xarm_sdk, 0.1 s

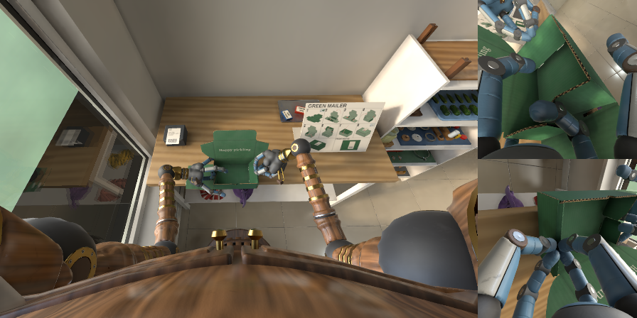R 511 -111 935, 4 55 -83, 66 61 44, 8, tips 0 -15 173, 13 3 176, 2 12 176, -8 -1 167. L 493 86 896, 7 -94 -34, -100 -8 1, 195, tips 0 107 179, 59 0 179, 1 -115 175, 26 0 113. Base. Head -1 62. Camera 97 -1 1836, 47 -1 -88, -2 -100 0
right.set_servo_cartesian([511.1, -110.9, 935.0, 152.2, -19.5, 143.1])
right.set_gripper_position(33)
right.move_thumb(0.0, -15.1, 172.5)
right.move_index(13.3, 2.5, 175.7)
right.move_middle(2.3, 12.1, 175.8)
right.move_ring(-7.6, -0.6, 166.7)
left.set_servo_cartesian([493.4, 86.4, 896.1, 179.1, -69.8, -84.8])
left.set_gripper_position(850)
left.move_thumb(0.0, 106.9, 178.9)
left.move_index(59.5, 0.0, 178.9)
left.move_middle(0.9, -114.6, 174.9)
left.move_ring(25.6, 0.3, 113.3)
base.move(0.0, 0.0, 0.0)
head.move(-0.9, 61.9)

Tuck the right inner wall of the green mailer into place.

right.set_servo_cartesian([510.4, -111.0, 929.1, 151.9, -20.2, 142.8])
right.set_gripper_position(2)
right.move_thumb(0.0, -6.5, 167.5)
right.move_index(-11.4, 0.3, 157.9)
right.move_middle(0.4, -13.0, 157.8)
right.move_ring(-3.1, 0.1, 163.6)
left.set_servo_cartesian([493.0, 93.9, 898.5, 179.1, -69.9, -84.8])
left.move_thumb(0.0, 113.3, 177.4)
left.move_index(59.7, 0.0, 178.9)
left.move_middle(0.9, -114.3, 174.9)
left.move_ring(25.8, 0.5, 113.2)
base.move(-0.1, 0.0, 0.0)
head.move(-0.8, 61.9)
